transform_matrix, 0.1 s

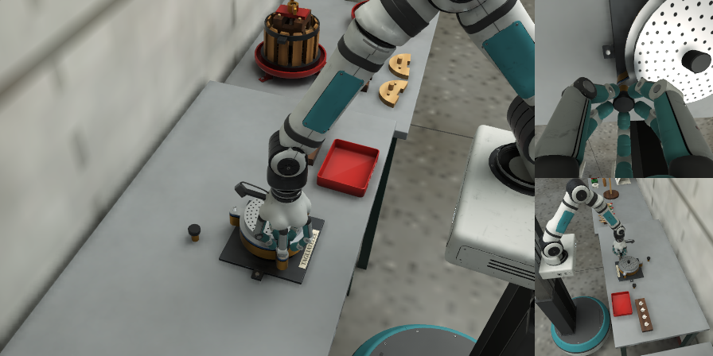R 474 173 113, 0 0 -100, -81 -59 0, 29, tips 0 -23 147, 21 -7 147, 13 18 147, -13 18 147, -22 -7 147. Base. Camera 230 870 1010, 27 -67 -69, -92 -39 2
matrix: 0.587 -0.809 -0.004 0.474 -0.809 -0.587 0.000 0.173 -0.002 0.003 -1.000 0.113; gripper: 0.029; thumb: 0.000 -0.023 0.147; index: 0.021 -0.007 0.147; middle: 0.013 0.018 0.147; ring: -0.013 0.018 0.147; little: -0.022 -0.007 0.147
base: 0.000 0.000 0.000

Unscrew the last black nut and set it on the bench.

matrix: 0.587 -0.810 -0.004 0.474 -0.810 -0.587 -0.002 0.173 -0.001 0.004 -1.000 0.111; gripper: 0.012; thumb: 0.000 -0.019 0.146; index: 0.017 -0.006 0.145; middle: 0.010 0.014 0.145; ring: -0.011 0.015 0.145; little: -0.017 -0.005 0.145
